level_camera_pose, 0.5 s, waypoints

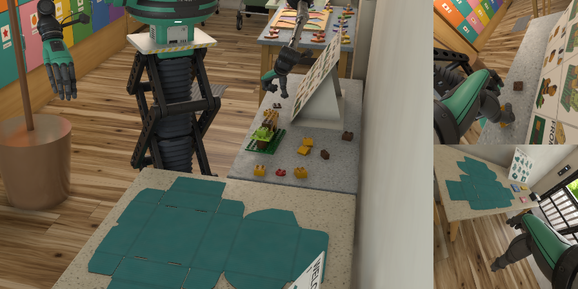R -412 577 1536, 0 100 0, 44 0 -90, 96, tips 15 -12 123, 21 106 124, 4 106 125, -13 107 122, -28 104 102. L 241 780 2026, 13 99 6, 53 -1 -85, 27, tips 16 -18 106, 16 -76 108, 6 -44 74, -10 -40 66, -21 -39 60. Base. Camera 843, 1 44 90, 100 -2 0
R397644634500600500544500410096t500500500i500500500m500500500r500500500l500500500 L560695756513599506553499415027t500500500i500500500m500500500r500500500l500500500 B500500500

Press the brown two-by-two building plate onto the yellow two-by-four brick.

L564703770518598500505499400027t500501500
